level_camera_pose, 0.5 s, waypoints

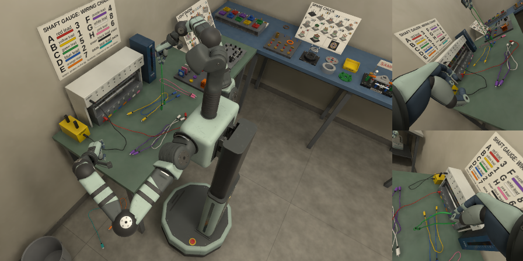R -108 853 1110, 0 98 -18, -100 1 2, 0, tips 13 35 105, 13 47 106, 5 38 54, -9 36 48. L -329 1006 642, 18 91 37, 21 33 -92, 14, tips 14 -21 90, 14 -58 92, 5 -37 62, -8 -34 56. Base. Camera 2106, 7 79 62, 100 -8 0
R473713527500598482400501502000t500500500i500500500m500500500r500500500 L418751410518591537521533408014t500500500i500500500m500500500r500500500 B500500500

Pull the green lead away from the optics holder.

R468725519501598482400500498000t500509497i502487496 L418751410518591537521533408013
